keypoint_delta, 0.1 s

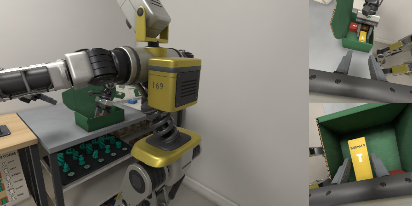R -303 382 921, -25 93 -27, -73 0 69, 50. L -463 234 772, 56 57 60, 73 0 -68, 40. Base. Camera 1217, 1 29 96, 100 -3 0

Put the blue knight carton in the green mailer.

R503447504498501501499501503 L500500500500500500500500500 B500500500
